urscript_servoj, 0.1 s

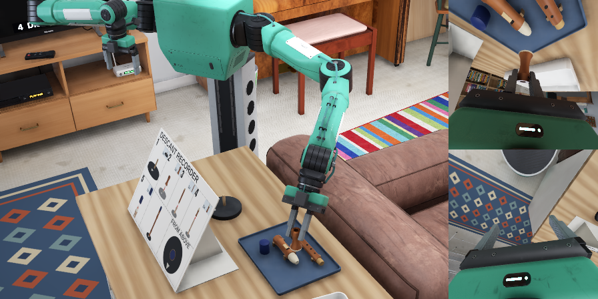R joints 106 41 -82 127 -69 97 -91, 403 -128 324, 0 0 -100, 0 100 0, 110. L joints 80 64 -90 55 103 -40 -16, 752 681 128, 65 -2 -76, 2 100 -1, 25. Torso joints 628. Base. Camera 1870 1170 1180, -72 -44 -54, -49 87 -6
servoj([1.8553, 0.7085, -1.4241, 2.2187, -1.1974, 1.6985, -1.5913]) # right
rq_move(0) # right
servoj([1.3927, 1.1244, -1.5704, 0.9573, 1.7974, -0.7052, -0.2880]) # left
rq_move(198) # left
set_torso([0.628])
set_base([0.000, 0.000, 0.0000])

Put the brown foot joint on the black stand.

servoj([1.8550, 0.7079, -1.4244, 2.2170, -1.1981, 1.6988, -1.5925]) # right
servoj([1.5163, 1.1872, -1.6751, 1.2093, 1.4983, -0.7739, 0.2121]) # left
rq_move(255) # left
set_base([0.000, 0.000, 0.0001])
